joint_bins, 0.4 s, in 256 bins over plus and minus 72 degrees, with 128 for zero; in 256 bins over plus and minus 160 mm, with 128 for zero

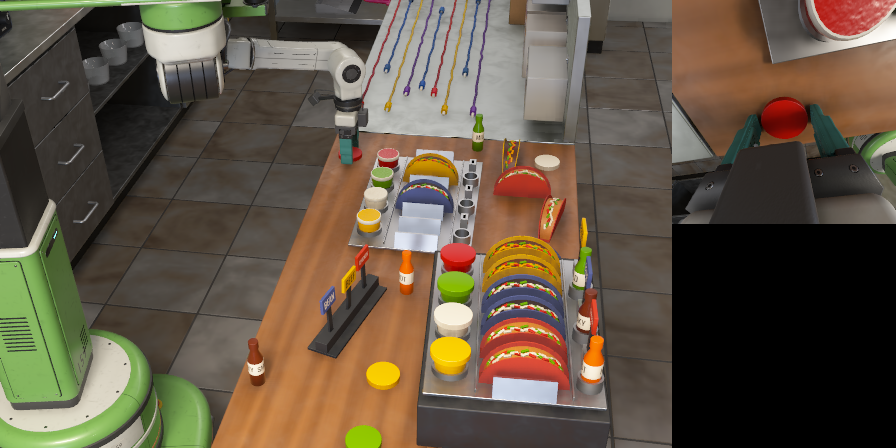R joints -100 72 100 81 -73 -78 29, 618 414 834, 0 0 -100, -22 -98 0, 68. Torso joints 459. Base. Camera 595 -1459 1917, -1 82 -57, 100 -2 -4

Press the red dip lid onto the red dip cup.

128 128 128 128 128 128 128 145 128 128 128 128
